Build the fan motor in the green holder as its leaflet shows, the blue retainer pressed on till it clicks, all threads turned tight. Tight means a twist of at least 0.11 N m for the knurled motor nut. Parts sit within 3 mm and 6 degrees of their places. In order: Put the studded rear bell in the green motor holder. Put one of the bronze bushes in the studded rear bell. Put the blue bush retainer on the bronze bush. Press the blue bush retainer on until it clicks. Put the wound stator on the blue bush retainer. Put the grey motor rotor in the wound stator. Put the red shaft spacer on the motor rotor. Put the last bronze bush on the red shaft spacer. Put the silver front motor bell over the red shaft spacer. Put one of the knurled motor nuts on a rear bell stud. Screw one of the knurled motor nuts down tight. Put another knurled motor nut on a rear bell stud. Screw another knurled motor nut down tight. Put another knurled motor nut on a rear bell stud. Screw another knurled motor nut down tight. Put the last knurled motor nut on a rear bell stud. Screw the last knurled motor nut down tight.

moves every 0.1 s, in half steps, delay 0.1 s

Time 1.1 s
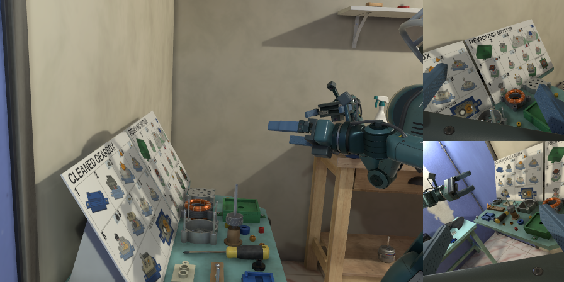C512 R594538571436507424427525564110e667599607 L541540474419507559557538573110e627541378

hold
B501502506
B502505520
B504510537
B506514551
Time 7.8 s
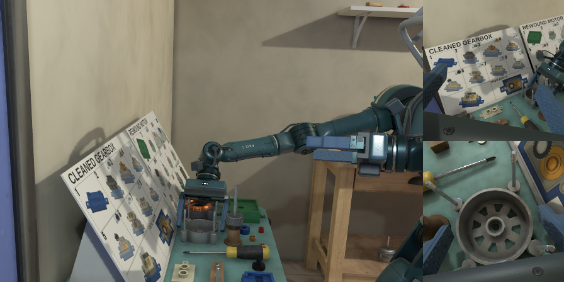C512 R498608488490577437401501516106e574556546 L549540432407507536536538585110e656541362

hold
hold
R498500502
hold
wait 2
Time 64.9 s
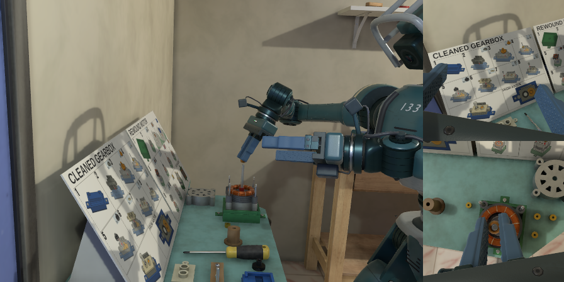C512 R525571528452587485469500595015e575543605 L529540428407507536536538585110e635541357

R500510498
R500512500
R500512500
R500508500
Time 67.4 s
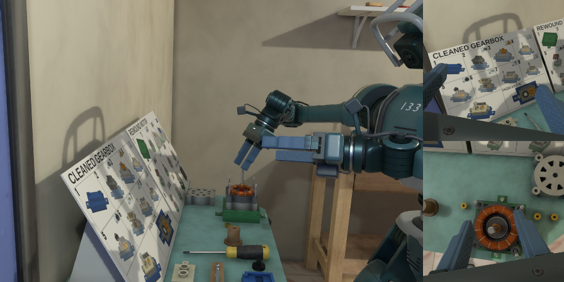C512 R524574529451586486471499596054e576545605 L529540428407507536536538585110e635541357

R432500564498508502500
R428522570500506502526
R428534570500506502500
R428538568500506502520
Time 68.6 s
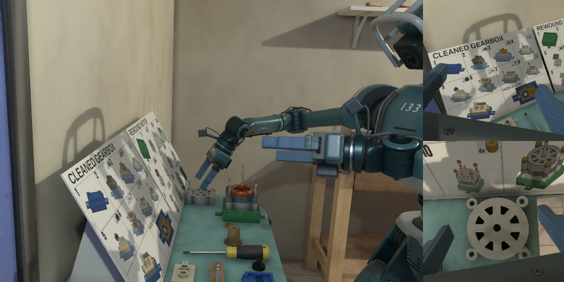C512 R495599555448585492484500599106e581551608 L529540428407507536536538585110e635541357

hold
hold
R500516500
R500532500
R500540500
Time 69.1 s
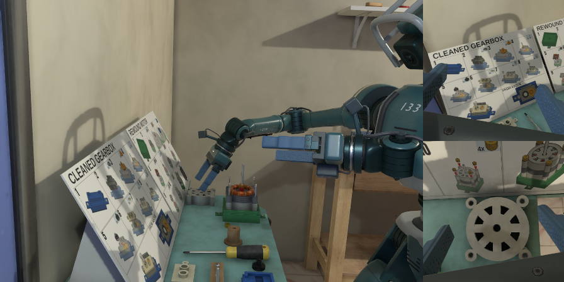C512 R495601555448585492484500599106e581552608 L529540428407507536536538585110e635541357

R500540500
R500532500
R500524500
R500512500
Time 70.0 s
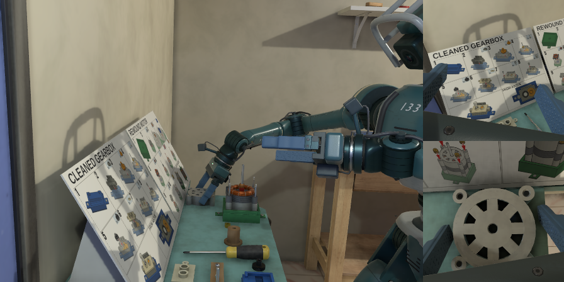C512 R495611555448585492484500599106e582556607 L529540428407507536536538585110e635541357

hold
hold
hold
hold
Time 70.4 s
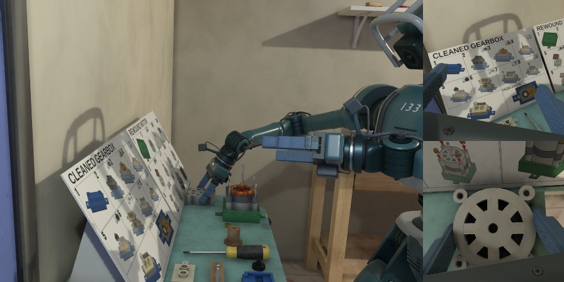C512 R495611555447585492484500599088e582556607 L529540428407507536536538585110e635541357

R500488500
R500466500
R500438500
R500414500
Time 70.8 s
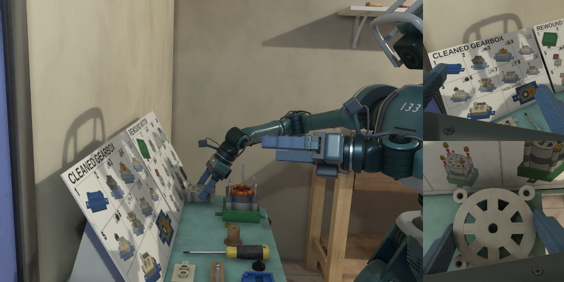C512 R495606555447585492484500599088e582555608 L529540428407507536536538585110e635541357

R502396498
R504392496
R516396484e492464502
R534408468e492468500
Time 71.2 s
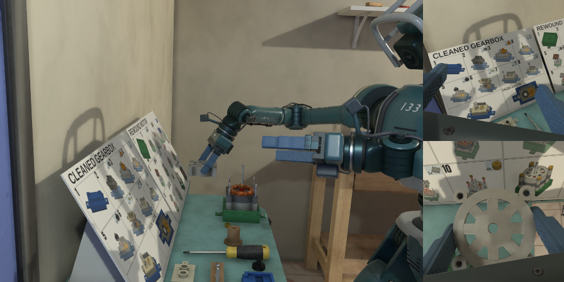C512 R496584555447584492484499599088e581548609 L529540428407507536536538585110e635541357

R552426452e490474496
R566448436498500498500
R572462430
R574468428
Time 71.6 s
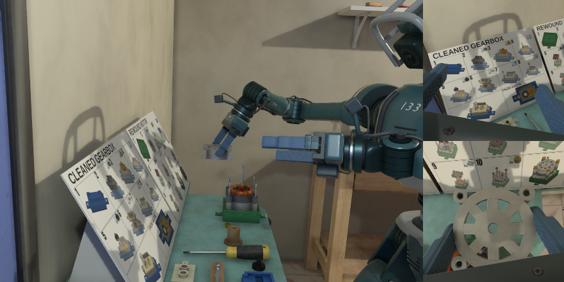C512 R508569544447585492484500599088e579542609 L529540428407507536536538585110e635541357

R574478430
R568490434
R550508450
R524524474
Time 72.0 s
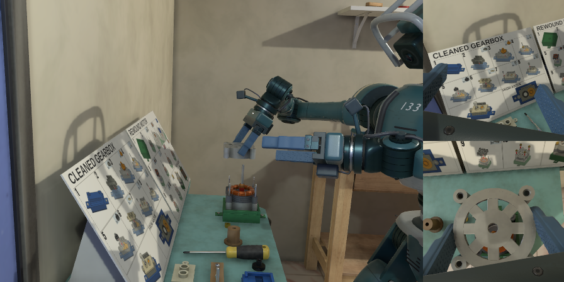C512 R523565530447584491484500599088e574541604 L529540428407507536536538585110e635541357

R508526492500500500500
R502514498
hold
hold
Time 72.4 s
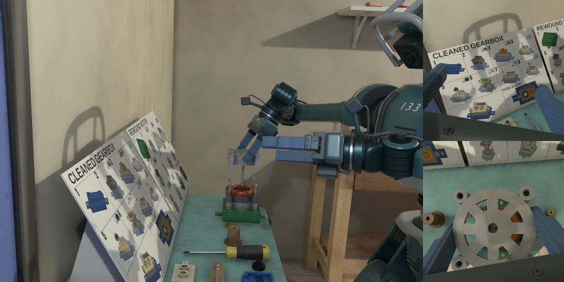C512 R525569528447584492484500599088e573543603 L529540428407507536536538585110e635541357

R500512500
R500524500502500500500
R500530500
R500530498
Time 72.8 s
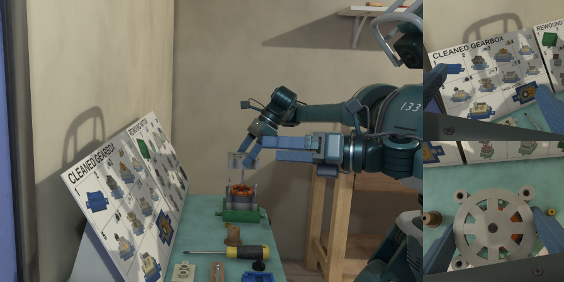C512 R525573528447585492484499599088e573544603 L529540428407507536536538585110e635541357

R502530500
R502532500
R500528500
R500524500
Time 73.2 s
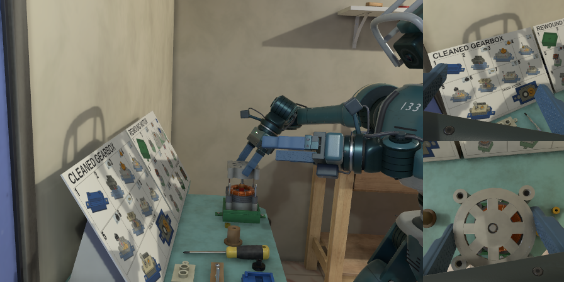C512 R525579527447585492484499599088e574547603 L529540428407507536536538585110e635541357

R500512500
R500504500
hold
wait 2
R500504500
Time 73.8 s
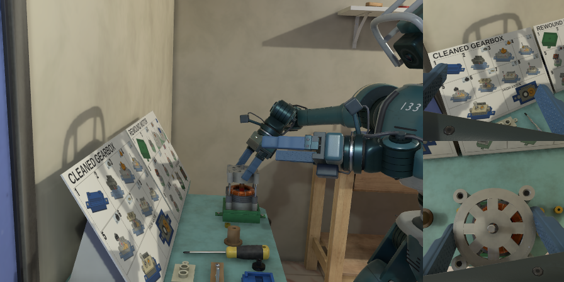C512 R525582527447585492484499599088e575549603 L529540428407507536536538585110e635541357

R500508500
R502512500
R500508500
R500504500
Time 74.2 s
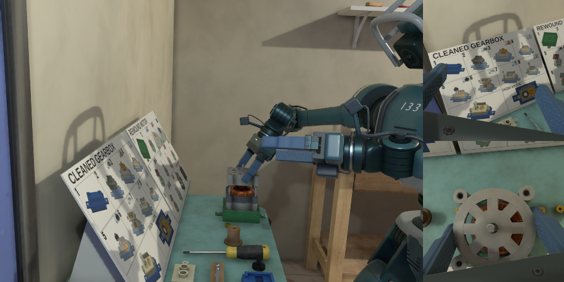C512 R526584527447585492484499599088e575550603 L529540428407507536536538585110e635541357

hold
hold
hold
R500512500
R500526500e504504504
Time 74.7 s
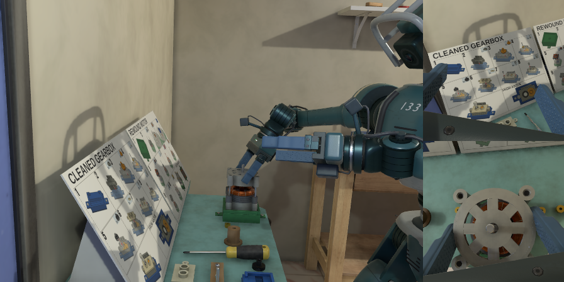C512 R525584527447585492484499599088e575550603 L529540428407507536536538585110e635541357

R500530500
R500526500
R500522500
R500514500500500500511
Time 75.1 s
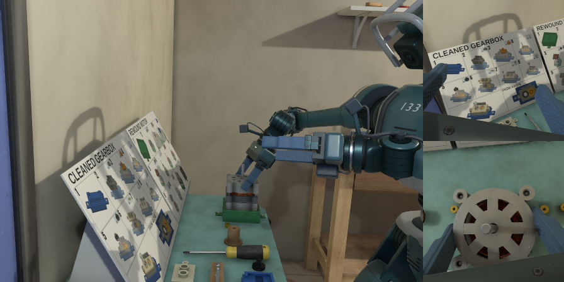C512 R525590527447585492484499599088e576551604 L529540428407507536536538585110e635541357

hold
R500502500
hold
hold
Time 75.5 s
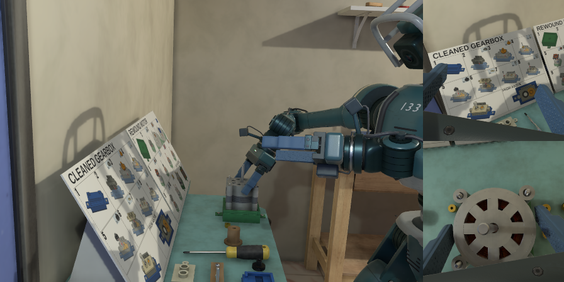C512 R525592527447585492484499599099e576552604 L529540428407507536536538585110e635541357

hold
R500480500502494498500
R502456498506486494500
R502434494514466486500
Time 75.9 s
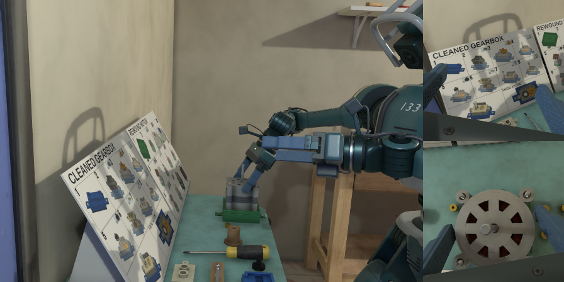C512 R525589527449585491481498598099e576551604 L529540428407507536536538585110e635541357

R498428486524446480472
R486454460528436476500
R472490434530432474460
R463522422530430472460
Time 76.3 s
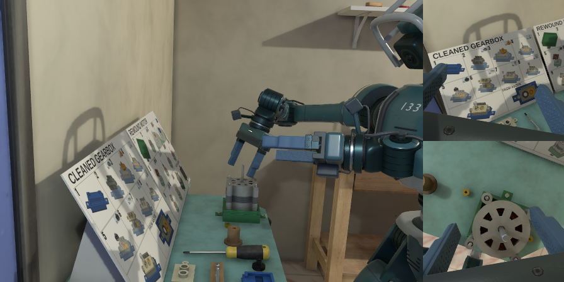C512 R524578521466594491443487581083e569544598 L529540428407507536536538585110e635541357

R466542424530430474460
R474562440530430474461
R482580460532430474500
R492588482528436478500
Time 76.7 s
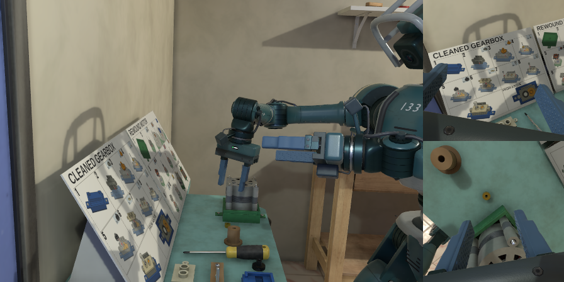C512 R517588507489599503408489537047e556543576 L529540428407507536536538585110e635541357

R498582498522446482500
R502562506516460486500
R502540504510474492500
R500520502506488496500
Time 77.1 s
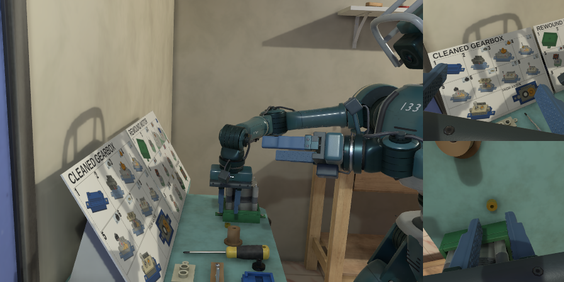C512 R517604506499599516400499501030e553547564 L529540428407507536536538585110e635541357

R500506500502496500500
R500500500
hold
R500504500
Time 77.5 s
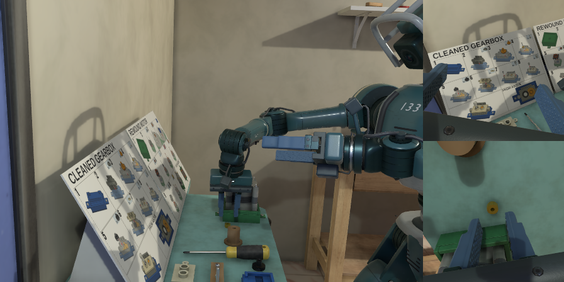C512 R517605506499598518400499497030e553548563 L529540428407507536536538585110e635541357

R500518500
R500534500
R500536500
R500528500
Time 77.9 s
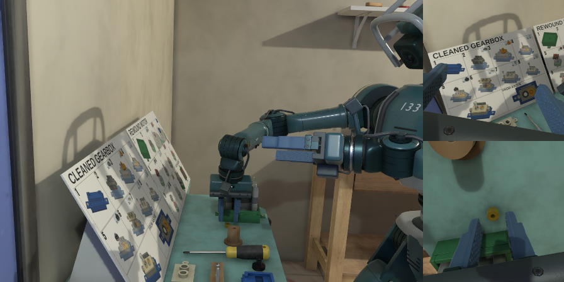C512 R517610506499598518400499497030e553549563 L529540428407507536536538585110e635541357

R500514500
hold
hold
R500500500500500500478
hold
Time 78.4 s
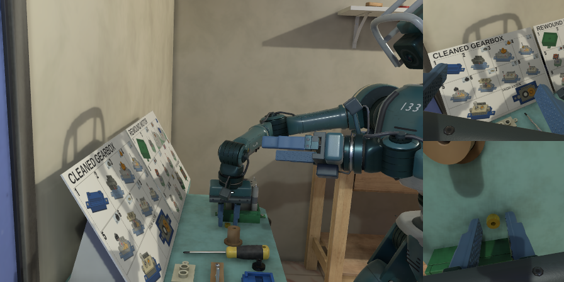C512 R517613506499598518400499497030e553551562 L529540428407507536536538585110e635541357

hold
hold
hold
hold
R500496500
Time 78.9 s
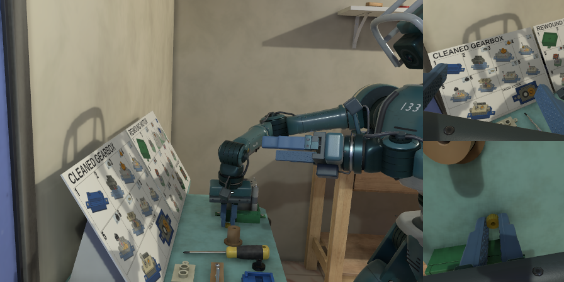C512 R517613506499598518400499497015e553551562 L529540428407507536536538585110e635541357

R500480500500494500500
R498460500500480500500
R498436500500454500500
R498418500500428500500
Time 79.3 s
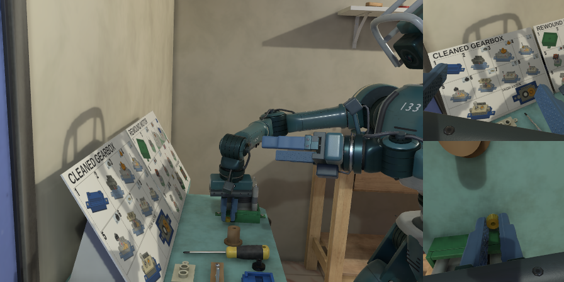C512 R516607506497598518401499486015e553549563 L529540428407507536536538585110e635541357

R496410500500416500500
R496412504500412498500
R500426520500410498500
R502442540500412500500
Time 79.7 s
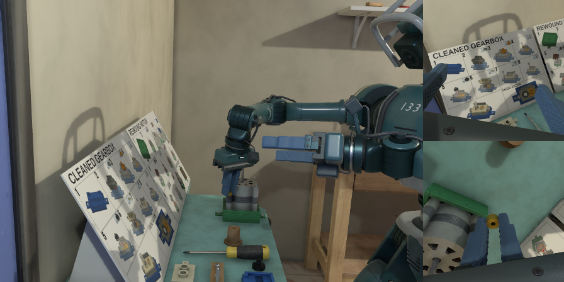C512 R516588507487598513429500430015e553538568 L529540428407507536536538585110e635541357

R504462556500418500500
R506482558500426500500
R504502538502444500500
R502514516502464500500
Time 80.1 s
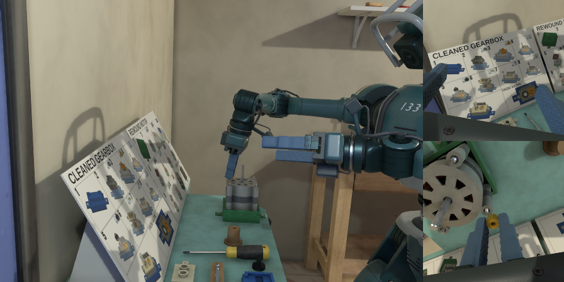C512 R517581518482598504480500402015e558534583 L529540428407507536536538585110e635541357

R500512504502482498500
R500504502500494500500
hold
hold
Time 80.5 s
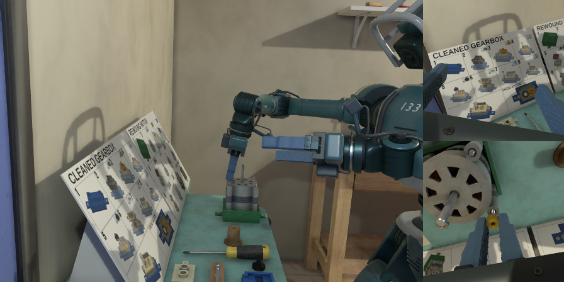C512 R517583519482598502492501400015e560535586 L529540428407507536536538585110e635541357

R500502498
R500506498
R500510498500500498500
R500512500
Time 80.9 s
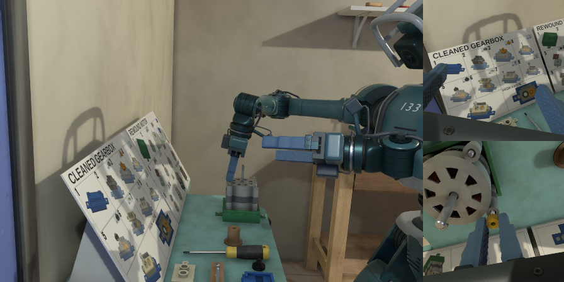C512 R517584519482598502492501400015e560535586 L529540428407507536536538585110e635541357

R500512500
R500510500
hold
hold
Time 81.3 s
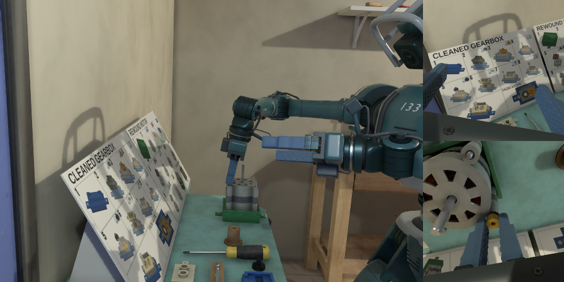C512 R517586519483599502492501400015e559536586 L529540428407507536536538585110e635541357

R500502500500500500510
R500502500500500500509
hold
hold
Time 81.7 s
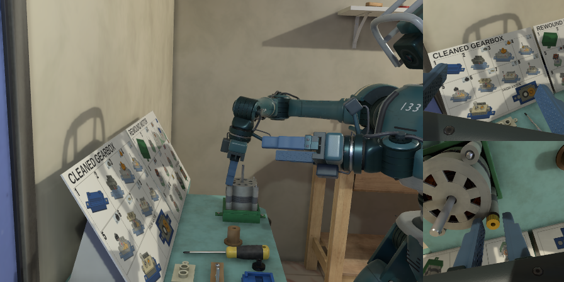C512 R517586519483599502492501400024e559536586 L529540428407507536536538585110e635541357

R502500500500500498500
R502500500498500494500
R502500498498500488500
R500502500498500482500
R502502500498500480500
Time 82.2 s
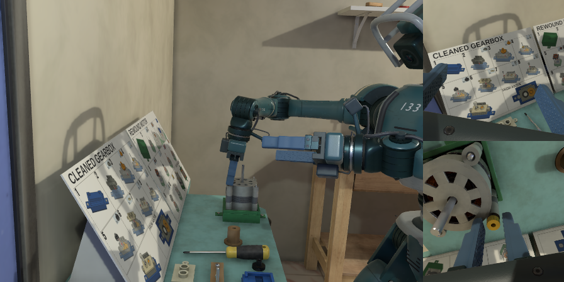C512 R517586519488599501492500400024e559537585 L529540428407507536536538585110e635541357

R502502498498500486500
R502500498500500490500
R500500500
hold
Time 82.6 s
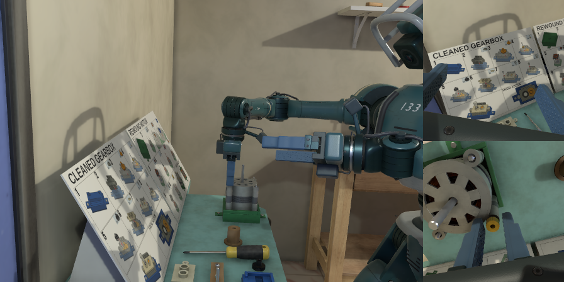C512 R518587519499600501492501400024e558537582 L529540428407507536536538585110e635541357

hold
R500500500500470500500
R500500500500438500500
R500500500500428500500
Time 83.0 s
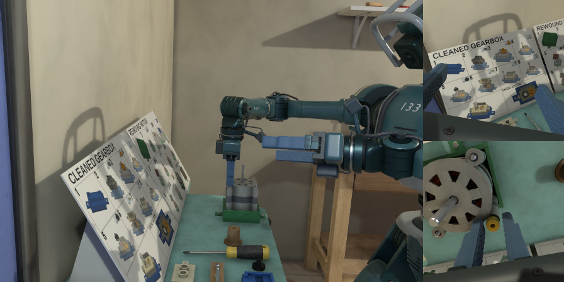C512 R517587519500600501501501400024e558537582 L529540428407507536536538585110e635541357

R500500500500442500485
R500500500500504500500
R500500500500572500500
R500500500500604500500
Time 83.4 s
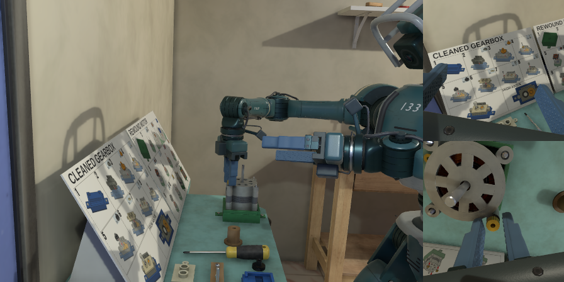C512 R517587519500600501531501405024e558537582 L529540428407507536536538585110e635541357

R500500500500610500500e502496504
R500500500500610500500
R500500500500610500500
R500500500500610500500
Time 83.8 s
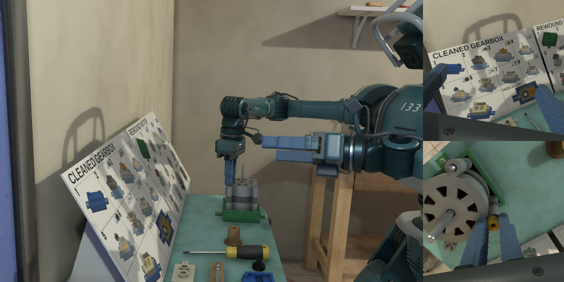C512 R517587519500600501453501412015e558537582 L529540428407507536536538585110e635541357

R500500500500610500500
R500500500500610500500
R500500500500612500500
R500500500500610500500
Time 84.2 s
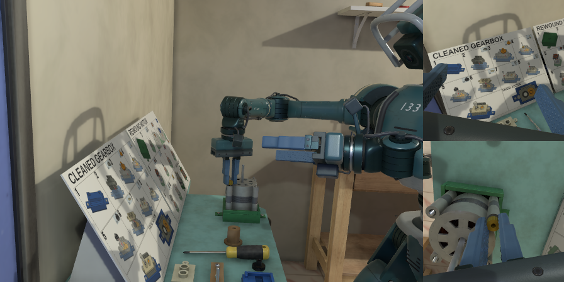C512 R518587519500600501403500476014e558538582 L529540428407507536536538585110e635541357

R500500498500610500500
R500500498500610500500
R498500500500610500500
R498500500500610500500
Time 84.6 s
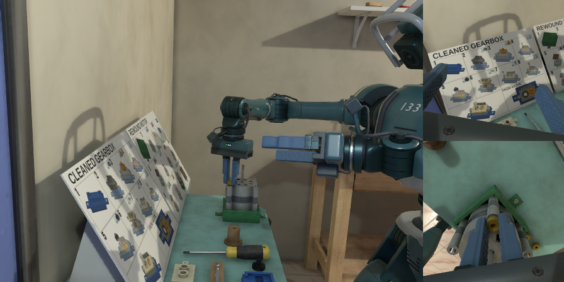C512 R518587519500600501417499556014e558538582 L529540428407507536536538585110e635541357

R498500500500610500500
R500500500500610500500
R500500500500610500500
R500500500500610500500
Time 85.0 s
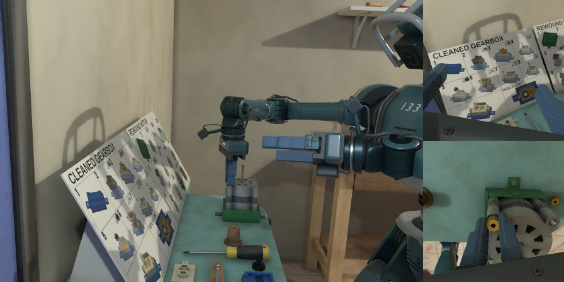C512 R518587519500600501485499599014e558539582 L529540428407507536536538585110e635541357

R500500500500610500500e500498500
R500500500500612500500
R500500500500612500500
R500500500500610500500
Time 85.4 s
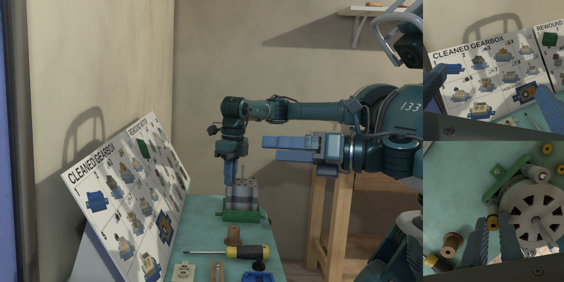C512 R518587519499600501563500577014e558540582 L529540428407507536536538585110e635541357

R500500500500610500500
R500500502500610500500
R500500502500602500500
R500500502500564500500
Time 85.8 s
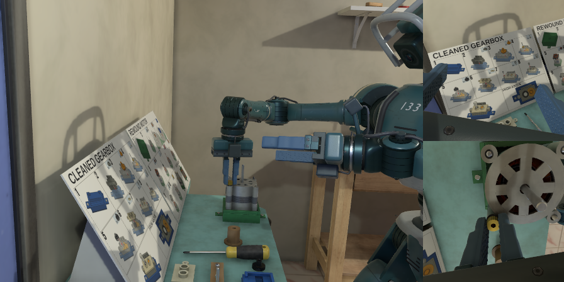C512 R517587519499600501600501505014e558541582 L529540428407507536536538585110e635541357

R500500500500524500500
hold
hold
R502500500500452500510
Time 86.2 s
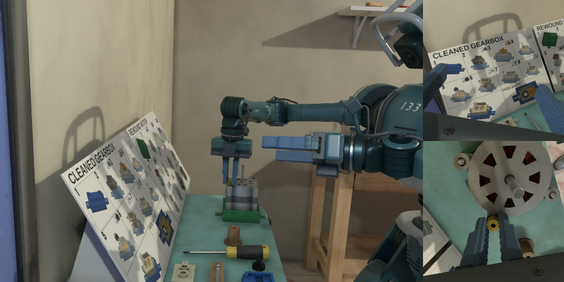C512 R517587519499600501597501476014e558541582 L529540428407507536536538585110e635541357

R502500500500406500509
R500500500500392500500
R498500500500390500500
R500500500500390500500
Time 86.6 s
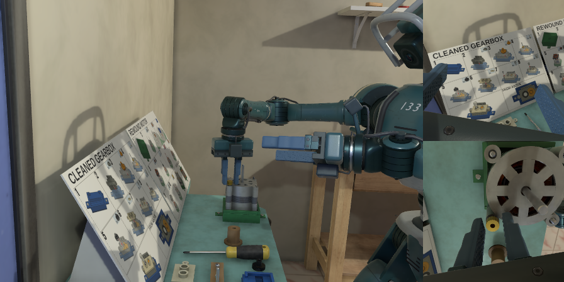C512 R518587519499600501595500530023e558541582 L529540428407507536536538585110e635541357

R500500500500390500500
R500500500500390500500
R500500500500390500500e500490502
R500500500500390500500
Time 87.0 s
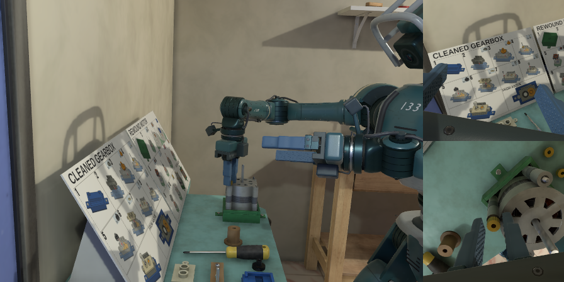C512 R517587519500600501541499591023e558540582 L529540428407507536536538585110e635541357

R500498500500390500500
R500500500500390500500
R500500500500390500500
R500500500500390500500
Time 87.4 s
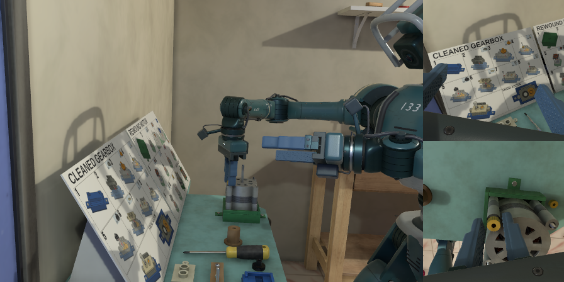C512 R517587519500600501460499592023e558539582 L529540428407507536536538585110e635541357

R500500500500390500500
R500500500500390500500
R500500500500390500500
R500500500500390500500
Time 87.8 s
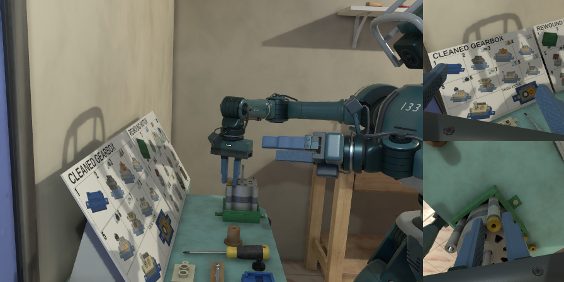C512 R517587519500600501405499533023e558538582 L529540428407507536536538585110e635541357

R500500500500390500500
R500500500500390500500
R500498500500390500500
R500498500500390500500
